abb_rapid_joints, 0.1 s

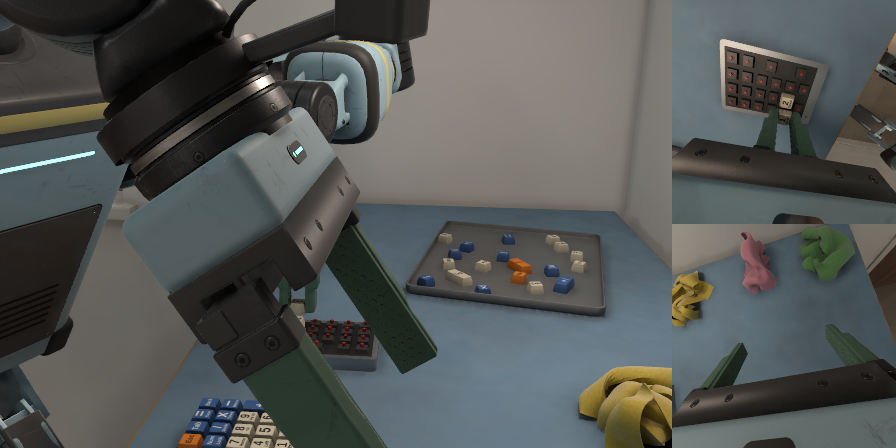R joints -24 146 61 80 -72 55 18, 690 -207 209, 52 22 -83, 39 -92 1, 110. L joints 140 50 -104 135 -81 82 18, 368 190 46, 0 0 -100, -91 -42 0, 18. Torso joints 342. Base. Camera 805 -443 363, -50 82 -28, 85 52 1
T_ROB_R: MoveAbsJ [-24.0,145.5,61.4,79.5,-71.7,55.4,17.9], vmax, fine, tool0;
T_ROB_R: g_MoveTo 110.0;
T_ROB_L: MoveAbsJ [140.2,50.0,-103.9,135.0,-81.3,82.2,17.9], vmax, fine, tool0;
T_ROB_L: g_MoveTo 17.6;
Set_torso [341.9];
Set_base [0.0,0.0,0.0];

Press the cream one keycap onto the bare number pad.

T_ROB_L: MoveAbsJ [139.3,50.1,-104.3,135.3,-82.5,81.7,18.1], vmax, fine, tool0;
T_ROB_L: g_MoveTo 11.6;
Set_base [-0.2,0.0,0.0];
